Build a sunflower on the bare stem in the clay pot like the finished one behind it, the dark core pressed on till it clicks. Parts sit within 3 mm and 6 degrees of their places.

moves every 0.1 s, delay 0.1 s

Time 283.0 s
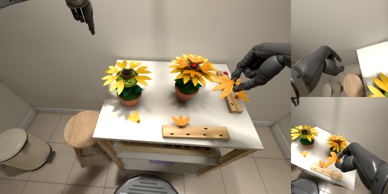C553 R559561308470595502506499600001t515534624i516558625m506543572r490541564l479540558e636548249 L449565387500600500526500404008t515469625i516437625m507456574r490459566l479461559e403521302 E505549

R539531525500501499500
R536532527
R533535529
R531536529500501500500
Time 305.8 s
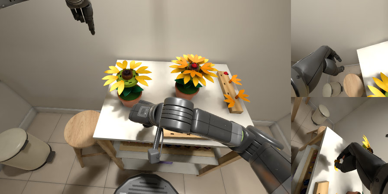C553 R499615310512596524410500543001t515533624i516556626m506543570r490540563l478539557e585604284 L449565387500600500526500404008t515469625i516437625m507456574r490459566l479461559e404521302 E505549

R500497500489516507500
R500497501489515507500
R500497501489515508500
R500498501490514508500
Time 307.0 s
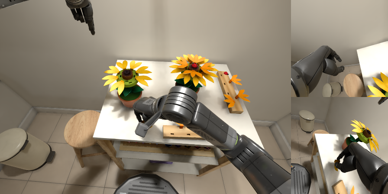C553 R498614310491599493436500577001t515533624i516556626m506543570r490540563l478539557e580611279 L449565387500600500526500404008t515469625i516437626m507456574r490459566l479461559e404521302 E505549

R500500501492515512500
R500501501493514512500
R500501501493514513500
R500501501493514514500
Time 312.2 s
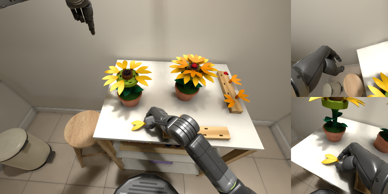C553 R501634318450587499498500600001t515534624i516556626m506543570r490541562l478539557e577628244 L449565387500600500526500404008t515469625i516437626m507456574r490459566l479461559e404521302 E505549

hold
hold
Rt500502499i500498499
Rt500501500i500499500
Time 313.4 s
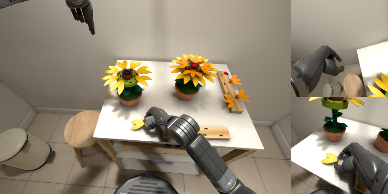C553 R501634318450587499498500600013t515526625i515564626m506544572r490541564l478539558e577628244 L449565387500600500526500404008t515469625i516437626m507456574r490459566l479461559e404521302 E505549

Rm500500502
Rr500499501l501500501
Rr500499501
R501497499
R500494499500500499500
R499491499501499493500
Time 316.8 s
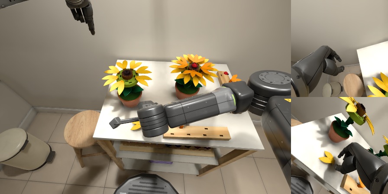C553 R500626318502600500488500599014t515526625i515567626m506544574r490540566l479539560e580567305 L449565387500600500526500404008t515469625i516437626m507456574r490459566l479461559e404521302 E505549

hold
hold
hold
hold
R499501499501502495500
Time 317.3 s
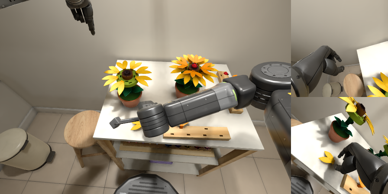C553 R500626318502600500488500599014t515526625i515567626m506544574r490540566l479539560e579562306 L449565387500600500526500404008t515469625i516437626m507456574r490459566l479461559e404521302 E505549

R498504499501504490500
R497505499501505487500
R498505499501506486500
R498505499501506486500
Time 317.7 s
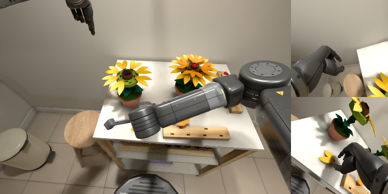C553 R500628318513599500493500600014t515526625i515567626m506544574r490540566l479539560e571562308 L449565387500600500526500404008t515469625i516437626m507456574r490459566l479461559e404521302 E505549

R498506498500505487500
R499508498500503492500e479502501
R500510499e490503500
R501507500
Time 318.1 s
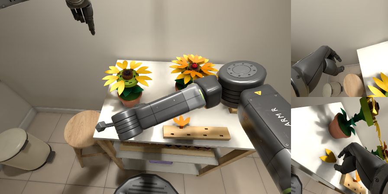C553 R499630317530596499499501600014t515526625i515567626m506544574r490540566l479539560e560563309 L449565387500600500526500404008t515469625i516437626m507456574r490459566l479461559e404521302 E505549

R501502499500500500500
hold
Rt499504500i500495500
R501500499t500506500i501493500
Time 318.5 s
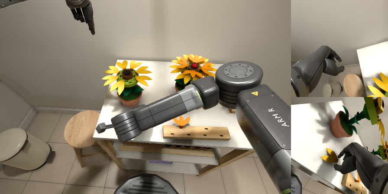C553 R499632317530595499500501600014t515526625i515567626m506544574r490540566l479539560e559564309 L449565387500600500526500404008t515469625i516437625m507456574r490459566l479461559e404521302 E505549

Rt500506500i501493500
Rt500505500i501494500
Rt500505500
Rt500502499i500496499
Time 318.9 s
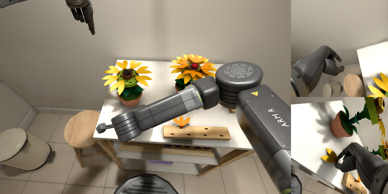C553 R499632317530595499500501600003t515533625i516559626m506544574r490540566l479539560e560564309 L449565387500600500526500404008t515469625i516437626m507456574r490459566l479461559e404521302 E505549

Rt500502499m500500499r500500499l500500499
Rm500500498
Rr500500498
Rl500500499
hold
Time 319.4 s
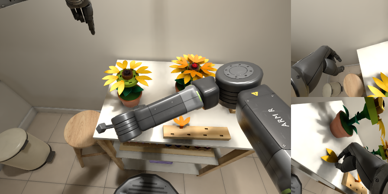C553 R499632317530595499500501600002t515533624i516557626m506544572r490540564l479539558e560564309 L449565387500600500526500404008t515469625i516437626m507456574r490459566l479461559e404521302 E505549

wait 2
R500497499
R500494499
R500490499
R501486499
R501483498500499500500
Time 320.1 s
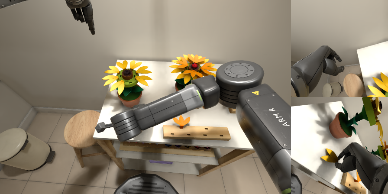C553 R499631317530595499500501600002t515533624i516557626m506544572r491540564l479539558e560563309 L449565387500600500526500404008t515469625i516437626m507456574r490459566l479461559e404521302 E505549

R501479495500492502500
R501476491500485503500
R501473489500481503500e520477501
R500471490500480503500e519476499
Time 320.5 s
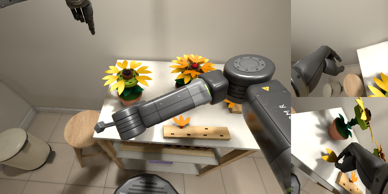C553 R499623316528596502489501599002t515533624i516557626m506544572r491540564l479539558e564558309 L449565387500600500526500404008t515469625i516437626m507456574r490459566l479461559e404521302 E505549

R499471493500480504500e523476498
R499470495499479504500
R499471497498480503500
R498470499498480503500
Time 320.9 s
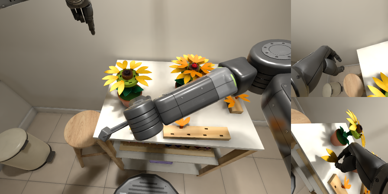C553 R498612313522597509462500592002t515533624i516557626m506544572r491540564l479539558e572549309 L449565387500600500526500404008t515469625i516437626m507456574r490459566l479461559e404521302 E505549

R498471500498479504500
R497471502498479504500
R497471504498480503500
R496472505498480503500e521484490
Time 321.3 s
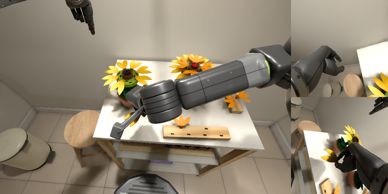C553 R497600314514598512437500577002t515534624i516557626m506544572r491540564l479539558e583542306 L449565387500600500526500404008t515469625i516437626m507456574r490459566l479461559e404521302 E505549

R496472507498479503500e519486490
R496473509497479503500
R496474511497480502500
R495474513497480502500
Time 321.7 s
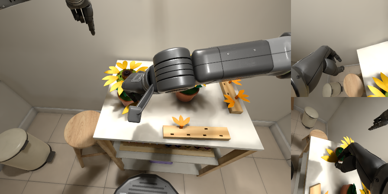C553 R494589317507599512417499556002t515534624i516557626m506544572r491540564l479539558e591537302 L449566387500600500526500404008t515469625i516437626m507456574r490459566l479461559e404522302 E505549

R494476515497480502500
R494478517497479502500
R494481518497479502500
R493484520497479501500
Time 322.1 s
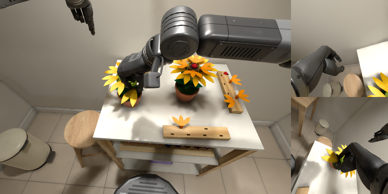C553 R492580323502600508405499531002t515534624i516557626m506544572r491540564l479539558e592537301 L449565387500600500526500404008t515469625i516437625m507456574r490459566l479461559e404521302 E505549

R493488522497479501500
R493492524497479501500
R493499525497480500500
R494505524497480500500
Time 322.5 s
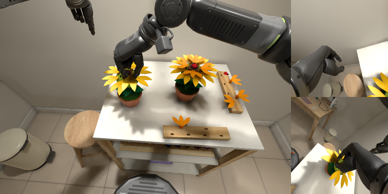C553 R488575332498600503400498502002t515534624i516557626m506544572r491540564l479539558e584541305 L449565387500600500526500404008t515469625i516437626m507456574r490459566l479461559e404521302 E505549

R495512520497480500500
R497517516497482500500
R498518511498485499500
R500517507499489499500
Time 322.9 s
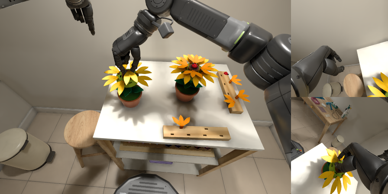C553 R486579341498600498403498475002t515534624i516557626m506544572r491540564l479539558e572548309 L449566387500600500526500404008t515469625i516437626m507456574r490459566l479461559e404521301 E505549

R500516503500493500500
R501516502500496500500
R501514501e497504500
R501510500500499500500
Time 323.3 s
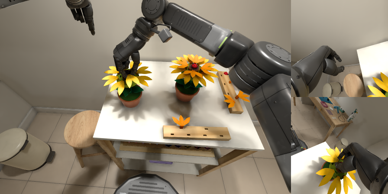C553 R486586343499600496407498464002t515534624i516557626m506544572r491540564l479539558e567552309 L449565387500600500526500404008t515469625i516437626m507456574r490459566l479461559e404521302 E505549

hold
R501501499
hold
hold
hold
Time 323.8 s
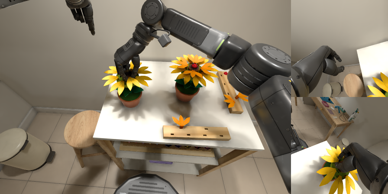C553 R486589344499600496407498463002t515534624i516557626m506544572r491540564l479539558e567552309 L449565387500600500526500404008t515469625i516437626m507456574r490459566l479461559e404521302 E505549

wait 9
R501501499499501500500
R501503500498503501500
R501504500498503501500
R502503499
R501503499
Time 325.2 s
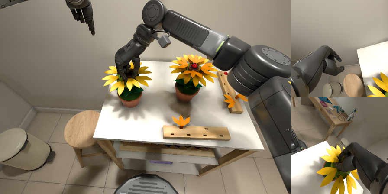C553 R486591344498600494406496466002t515534624i516557626m506544572r491540564l479539558e567553309 L449565387500600500526500404008t515469625i516437626m507456574r490459566l479461559e404521302 E505549

R501503499
hold
hold
R502499499
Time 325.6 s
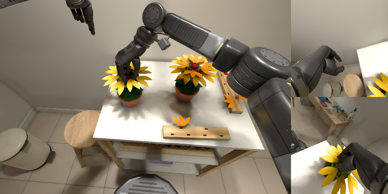C553 R486592344498600494406496466002t515534624i516557626m506544572r491540564l479539558e567554309 L449565387500600500526500404008t515469625i516437625m507456574r490459566l479461559e404521302 E505549

R502500499i500499500
Rt500501500
Rt500499500i500501500
Rt500498500
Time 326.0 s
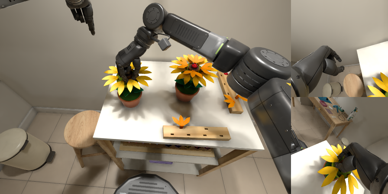C553 R486592344498600494406496466002t515534624i516558626m506544572r491540564l479539558e567555309 L449565387500600500526500404008t515469625i516437626m507456574r490459566l479461559e404521302 E505549

Rt500497500i500502500
Rt500497500i499503500
Rt500499500i499504500m500500501r500500501
Rl500500501
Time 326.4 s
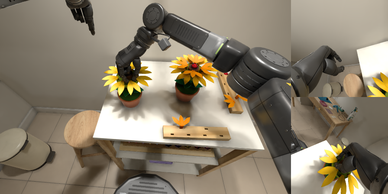C553 R486592344498600494406496466006t515531624i516559626m506544572r491540564l479539558e567555309 L449565387500600500526500404008t515469625i516437626m507456574r490459566l479461559e404521302 E505549

Rt500501500m500500501r500500502
Rm500500501
Rl500500501
hold
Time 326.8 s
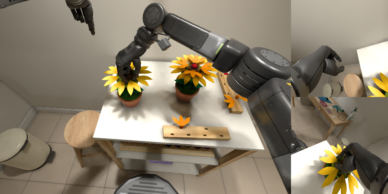C553 R486592344498600494406496466007t515531624i515562626m507544574r491540566l478539559e567555309 L449565387500600500526500404008t515469625i516437626m507456574r490459566l479461559e404521302 E505549

hold
R500496498
R500492498
R501489498
R501487499
R501484499
